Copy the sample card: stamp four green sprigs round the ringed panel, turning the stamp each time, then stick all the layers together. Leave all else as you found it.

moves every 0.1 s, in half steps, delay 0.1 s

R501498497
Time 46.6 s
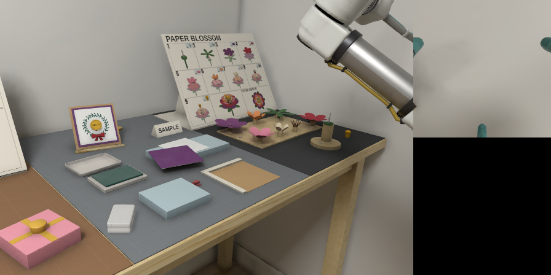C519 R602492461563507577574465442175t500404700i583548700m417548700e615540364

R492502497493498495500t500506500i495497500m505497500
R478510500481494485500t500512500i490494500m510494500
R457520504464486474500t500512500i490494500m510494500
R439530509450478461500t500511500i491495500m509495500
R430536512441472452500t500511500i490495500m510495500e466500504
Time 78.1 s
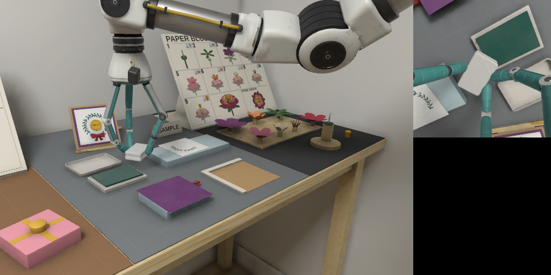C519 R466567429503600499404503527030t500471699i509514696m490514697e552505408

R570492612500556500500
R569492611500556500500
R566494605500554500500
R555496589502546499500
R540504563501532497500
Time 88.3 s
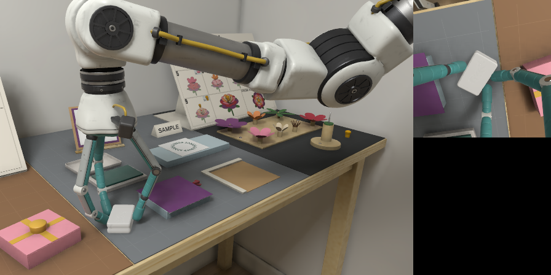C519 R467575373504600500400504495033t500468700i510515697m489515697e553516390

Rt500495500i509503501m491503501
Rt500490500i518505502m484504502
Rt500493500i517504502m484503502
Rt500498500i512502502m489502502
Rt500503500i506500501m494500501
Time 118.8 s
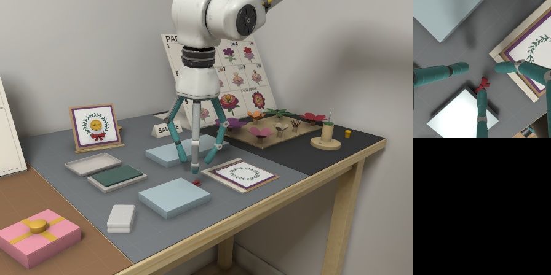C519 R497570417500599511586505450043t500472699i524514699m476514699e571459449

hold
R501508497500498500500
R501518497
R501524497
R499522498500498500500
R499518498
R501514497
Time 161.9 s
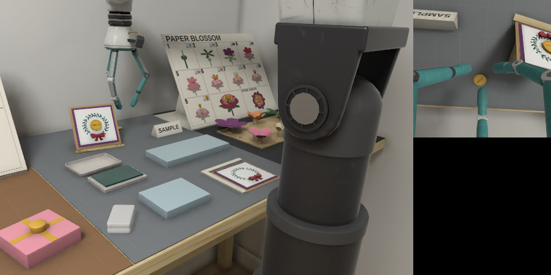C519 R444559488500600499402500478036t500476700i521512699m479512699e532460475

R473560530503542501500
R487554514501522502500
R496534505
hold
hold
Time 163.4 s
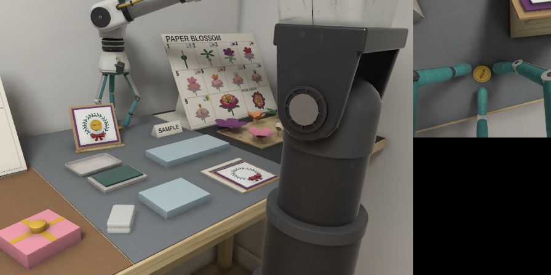C519 R439575494500600500400500509035t500476700i521512699m479512699e521470467

Rt500505500i496498500m504498500
Rt500505500i496498500m503498500
Rt500505500i496498500m503497500
Rt500506500i496498500m504497500
Rt500503499i497498499m503498499
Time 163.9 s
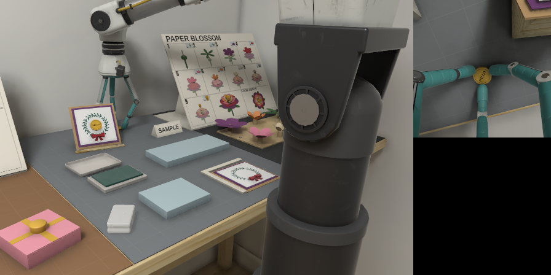C519 R439577494500600500400500509022t500483700i515509700m485509700e520471466

Rt500508497i491495497m508495497
hold
Rt500508497i491495497m509495497
hold
Rt500506499i492496498m508496498
Rt500507498i491495497m509495497
Rt500508497i489494496m511494496
Rt500509497i488493496m512493496
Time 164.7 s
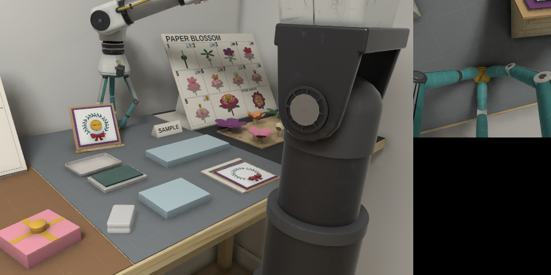C519 R438576494500600500400500509015t500487698i512506699m488507698e520471466

Rt500511497i486493495m513493495
Rt500512496i485492494m515492494
R503500496
R501498497
R501494497
R501492497
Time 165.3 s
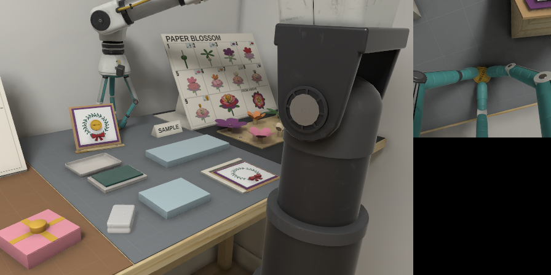C519 R438576494500600500400500509015t500487698i512507699m488507698e521471466

R501488497
R503482496
R504474495
R510468493
R515466490
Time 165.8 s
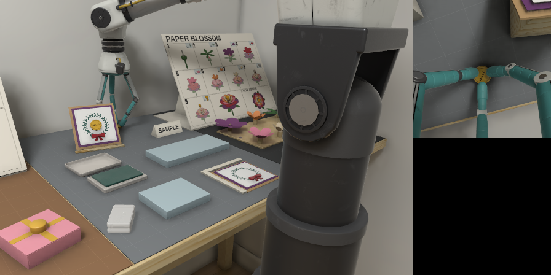C519 R439574494500600500400500509015t500487698i512507699m488507698e522470467

R515470490
Re511488508
R505490493
hold
hold
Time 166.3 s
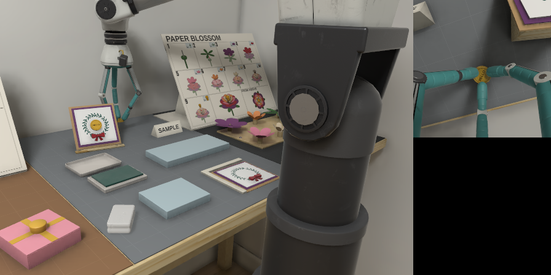C519 R441570493500600500400500509015t500487698i512507699m488507698e525467470

hold
R504484495500498500500
R511472490500490500500
R536470470500468500500
R564478449500442500500e575478535
R588488431500422500500e591476541
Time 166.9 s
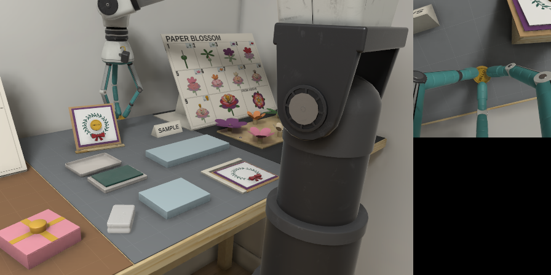C519 R442567492500600500400500503015t500487698i512507699m488507698e528465472

R597490422500410500500
R600494419499406498500
R601496418497406499500
R601498418497406499500
R601498418499406498500
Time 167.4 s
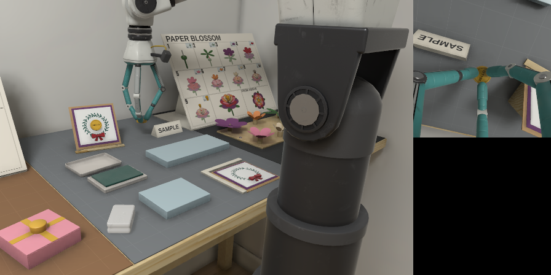C519 R461565477500600501416500446015t500487698i512507699m488507698e548460479

R601500418499406498500e582486511
R601504418499406498500e576486508
R600506419499406498500e573488505
R600508419499404498500e569490502
R600510419500404500500
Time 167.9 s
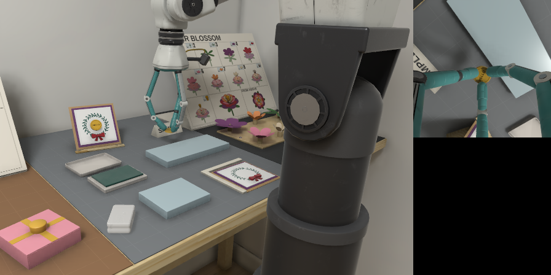C519 R482566461500600500468500405015t500487698i512507699m488507698e564458482

R600512419500406500500
R600514419499408498500
R594512421499412498500
R579510434499426498500
R559508449499444498500
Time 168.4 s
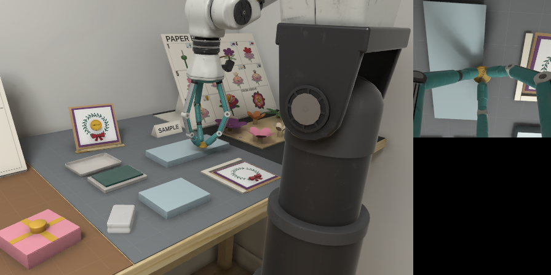C519 R502569445500600500534500406014t500487698i512507699m488507698e577458481

R535504468499466498500
hold
hold
R501498497
hold
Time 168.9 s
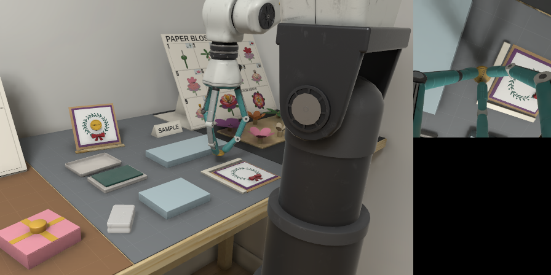C519 R510570439500600500557500418014t500487698i512507699m488507698e581459480

R501498497501500502500
hold
hold
hold
hold
B496500500
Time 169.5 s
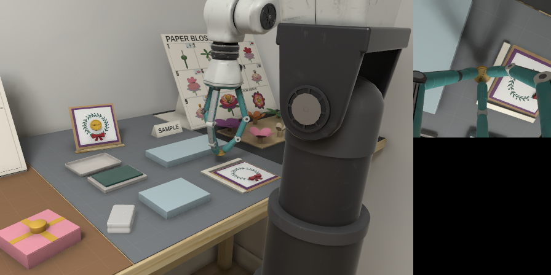C519 R510570439500600500557500418014t500487698i512507699m488507698e582459480

B483501500
B467503500
B456504500
B456503500
B464502500
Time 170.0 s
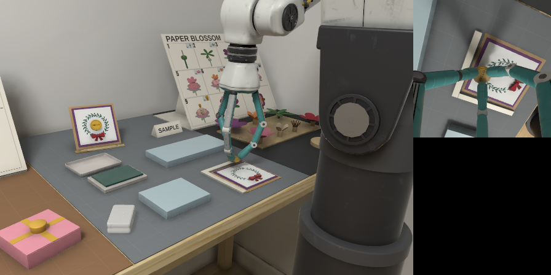C519 R520570428500600500557500418014t500487698i512507699m488507698e590459472

B480501500
hold
hold
hold
hold
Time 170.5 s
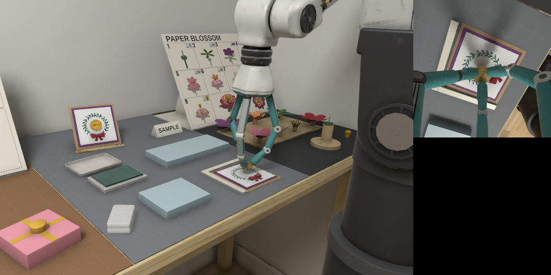C519 R525570423500600500557500418014t500487698i512507699m488507698e597459465

hold
hold
R498510496
R498520496
R499526498
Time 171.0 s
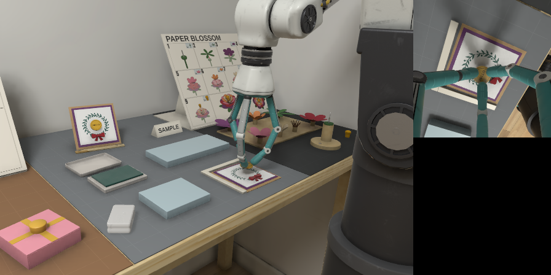C519 R525571423500600500557500418014t500487698i512507699m488507698e596459465

R497524499
R499518498t500507498i489494496m510494496
R498512496t500499500i498499499m502498499
Rt500494501i504502501m497502501
Rt500493501i505503501m496502501
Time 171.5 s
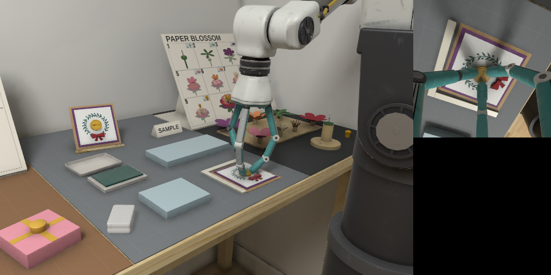C519 R524575423500600500557500418015t500487698i512506698m488507698e595462464

Rt500493502i505504502m495503502
Rt500497501i505504501
R501494497t500500501i502501500m499500500
R501490497t500501500i501500500
R501488497i499499500
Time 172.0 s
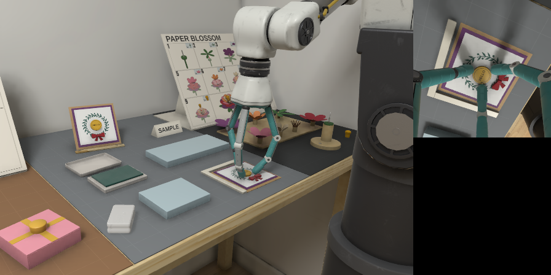C519 R524575423500600500557500418027t500480700i518510700m483509700e595462464

R499488498
R499490498
hold
hold
hold
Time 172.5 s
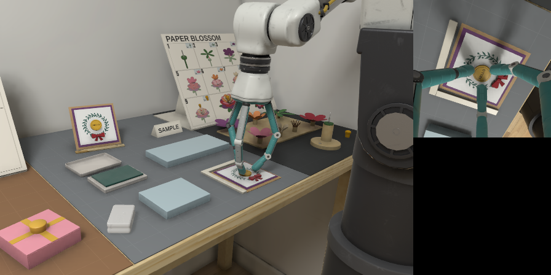C519 R524574423500600500557500418026t500481700i517509700m483509699e595461464

Rt500504500i497499500m502499500
Rt500506500i495498500m504498500
Rt500506500i495498500m504498500
Rt500506500i496497500m504498500
Rt500505500i496497500m504498500
Ri496497500m504498500
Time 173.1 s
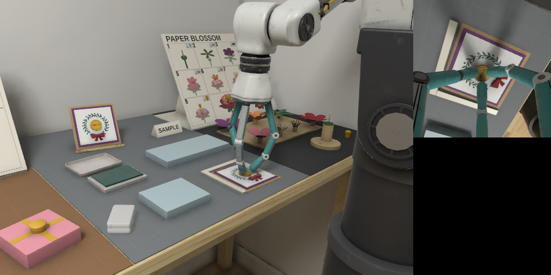C519 R524574423500600500557500418013t500489700i511507700m488507699e595461464

Ri499500500m501500500
Rt500505498i494497498m506497498
Rt500501500i499499500m502499500
hold
hold
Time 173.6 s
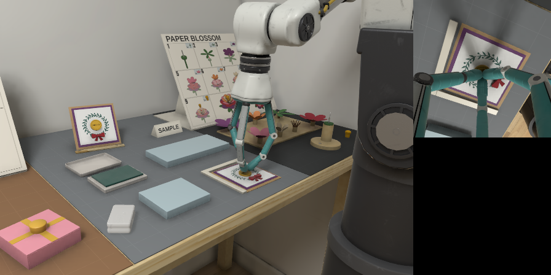C519 R524574423500600500557500418003t500493700i507504699m493504699e595461464

Rt500499500
R501500497
R501504497
R501510497
hold
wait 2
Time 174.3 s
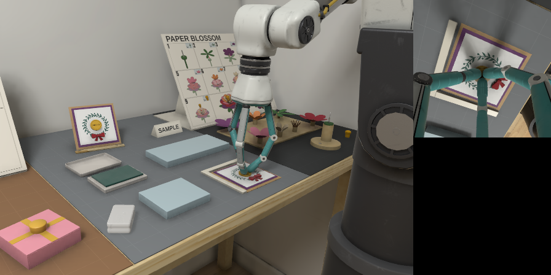C519 R524575423500600500557500418004t500492700i507504699m493505699e595462464

R499498498t500494500i505504500m495503500
R501490497t500486500i512507500m488506500
R499478498t500478500i519511500m481510500
R501468497t500480500i518510500m483509500
R499462498t500485500i514508500m486508500
R496462500t500487500i512507500m488508500
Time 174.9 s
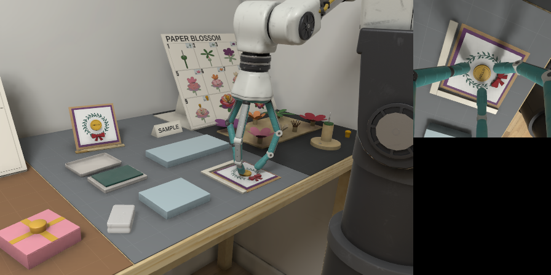C519 R524572424500600500557500418044t500470700i524514699m476514699e596461465

R492460506503500501500t500488500i511506500m489507500
R483458511t500492500
R476456519505500504500
R468452526505500504500
R465450532505500506500
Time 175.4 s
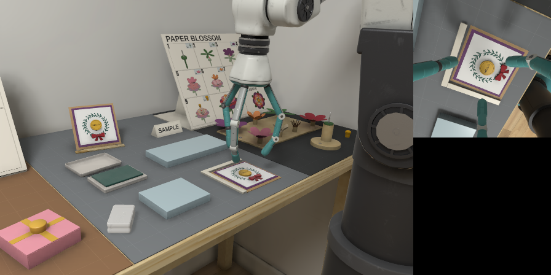C519 R522565426499600501557502418077t500455700i539522699m462522699e597457465

R463448533507500505500e500466504
R461448534508500507500
R464452530508500507500
R468458526505500506500
R475464522505500504500
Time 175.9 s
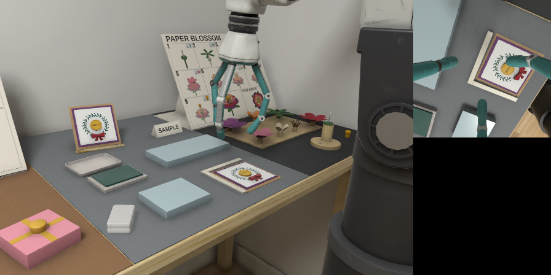C519 R514555433494600506556508418077t500455700i539522699m461523699e596451466

R481472516
R486478512504500503500
R491488505
hold
hold
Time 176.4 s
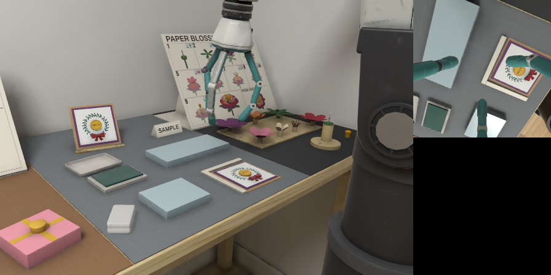C519 R510549437492599508556512418077t500455700i539522699m461523699e596449466

hold
hold
hold
hold
hold
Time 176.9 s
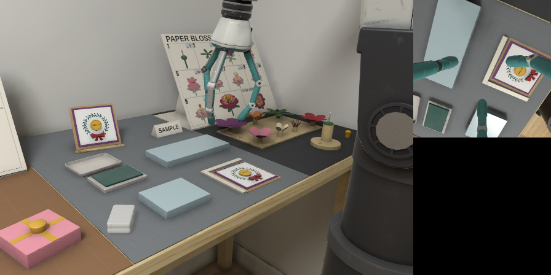C519 R510549437491599508556512418077t500455700i539522699m461523699e595449466

hold
hold
hold
hold
hold
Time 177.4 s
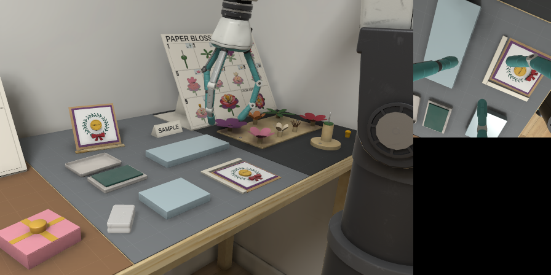C519 R510549437491599508556512418077t500455700i539522699m461523699e595449466

done
